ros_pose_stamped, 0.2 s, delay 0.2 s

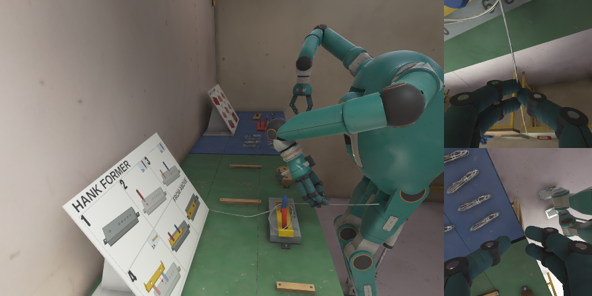R 300 -222 190, 0 0 -100, -94 34 0, 16, tips 0 -17 145, 12 16 147, -12 16 147. L 317 444 83, -53 26 -80, -44 -90 0, 0, tips 0 7 144, 12 -5 144, -12 -4 143. Base. Camera 488 1162 494, 14 -93 -33, -99 -14 -3
right_pose: {position: {x: 0.2998, y: -0.2220, z: 0.1898}, orientation: {x: -0.573, y: 0.819, z: 0.002, w: 0.001}}
right_gripper: {position: 0.0162}
right_thumb: {thumb_x: 0.0000, thumb_y: -0.0172, thumb_z: 0.1453}
right_index: {index_x: 0.0115, index_y: 0.0162, index_z: 0.1465}
right_middle: {middle_x: -0.0115, middle_y: 0.0161, middle_z: 0.1466}
left_pose: {position: {x: 0.3174, y: 0.4438, z: 0.0826}, orientation: {x: -0.925, y: 0.214, z: 0.304, w: 0.073}}
left_gripper: {position: 0.0000}
left_thumb: {thumb_x: 0.0000, thumb_y: 0.0070, thumb_z: 0.1443}
left_index: {index_x: 0.0115, index_y: -0.0054, index_z: 0.1439}
left_middle: {middle_x: -0.0115, middle_y: -0.0037, middle_z: 0.1431}
base: {forward: 0.0000, left: 0.0000, turn_left: 0.000}

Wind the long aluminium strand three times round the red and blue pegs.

right_pose: {position: {x: 0.2997, y: -0.2218, z: 0.1901}, orientation: {x: -0.573, y: 0.819, z: 0.002, w: 0.001}}
right_gripper: {position: 0.0166}
right_thumb: {thumb_x: 0.0000, thumb_y: -0.0168, thumb_z: 0.1451}
right_index: {index_x: 0.0115, index_y: 0.0160, index_z: 0.1465}
right_middle: {middle_x: -0.0115, middle_y: 0.0161, middle_z: 0.1461}
left_pose: {position: {x: 0.3236, y: 0.4630, z: 0.0827}, orientation: {x: -0.884, y: 0.343, z: 0.294, w: 0.117}}
left_thumb: {thumb_x: 0.0000, thumb_y: 0.0038, thumb_z: 0.1429}
left_index: {index_x: 0.0115, index_y: -0.0024, index_z: 0.1426}
left_middle: {middle_x: -0.0115, middle_y: -0.0029, middle_z: 0.1427}
base: {forward: 0.0001, left: -0.0002, turn_left: 0.000}
